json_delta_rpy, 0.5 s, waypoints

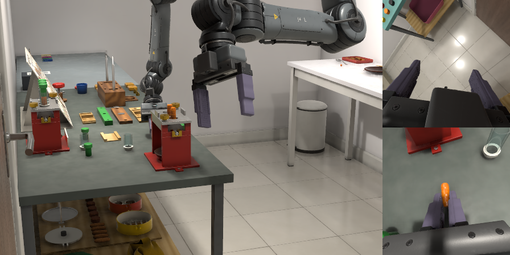R 185 -385 19, 28 65 -71, 92 -39 0, 14. L 527 493 328, 18 44 -88, 29 -88 -37, 94. Base. Camera 1136 1326 593, -52 -81 -27, -84 54 0

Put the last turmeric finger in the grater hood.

{"right": {"position": {"x": -0.6, "y": -0.8, "z": 32.3}, "rotation": {"roll": -1.0, "pitch": 9.2, "yaw": -8.5}, "grip": 0.12}, "left": {"position": {"x": 0.1, "y": 0.0, "z": 0.1}}, "base": {"forward": 0.0, "left": -0.1, "turn_left": 0.0}}
